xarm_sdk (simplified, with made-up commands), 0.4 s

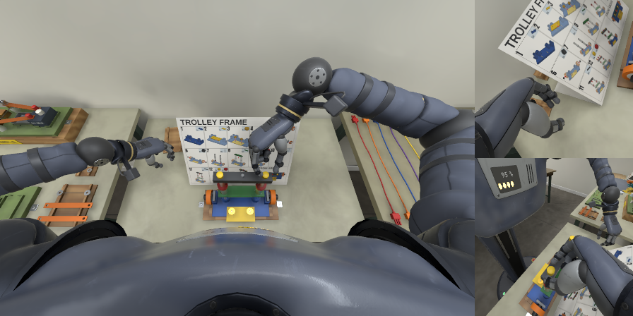R 273 -77 308, -48 -14 -87, -25 97 -1, 14, tips 15 27 124, 15 68 126, 6 43 72, -10 41 65, -22 39 59. L 380 270 143, -1 -1 -100, -76 65 0, 28, tips 15 -26 124, 24 -69 126, 7 -68 125, -10 -40 66, -21 -39 60. Base. Head 0 63. Camera 113 1 691, 45 0 -89, 0 -100 0
right.set_servo_cartesian([272.9, -77.2, 308.2, -179.1, -29.9, -165.8])
right.set_gripper_position(123)
right.move_thumb(15.3, 26.5, 124.3)
right.move_index(14.9, 67.5, 125.8)
right.move_middle(6.2, 43.3, 71.7)
right.move_ring(-9.8, 40.8, 65.3)
right.move_little(-21.7, 39.1, 58.8)
left.set_servo_cartesian([380.2, 270.2, 142.5, 179.9, -0.5, -130.2])
left.set_gripper_position(247)
left.move_thumb(15.1, -25.6, 124.3)
left.move_index(24.2, -68.6, 125.9)
left.move_middle(6.7, -68.4, 125.4)
left.move_ring(-9.8, -40.3, 65.8)
left.move_little(-21.1, -38.8, 59.7)
base.move(0.0, 0.0, 0.0)
head.move(-0.1, 63.0)

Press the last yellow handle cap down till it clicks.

right.set_servo_cartesian([275.1, -92.8, 303.0, -179.1, -29.9, -165.8])
right.move_thumb(15.3, 26.7, 124.3)
right.move_index(14.8, 67.0, 125.7)
right.move_middle(6.2, 43.2, 74.2)
right.move_ring(-9.8, 39.8, 65.8)
right.move_little(-21.6, 39.2, 59.2)
left.set_servo_cartesian([380.1, 269.7, 142.7, 179.9, -0.4, -130.2])
left.set_gripper_position(248)
left.move_thumb(15.0, -25.7, 124.4)
left.move_index(23.9, -69.1, 125.9)
left.move_middle(6.6, -68.5, 125.4)
left.move_ring(-9.9, -40.4, 65.4)
left.move_little(-21.3, -39.3, 59.3)
base.move(-0.1, 0.0, 0.0)
